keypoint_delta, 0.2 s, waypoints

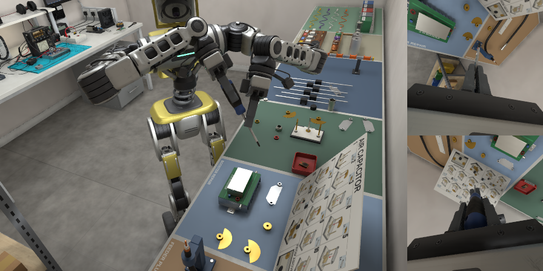R 51 399 689, 45 74 -50, 1 55 83, 33. L 90 458 649, -29 80 -53, -2 -55 -83, 5. Base. Camera 772, -4 60 80, 100 7 0

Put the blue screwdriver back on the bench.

R500499500499485476499517525 L500499500501502504501497497 B500500500
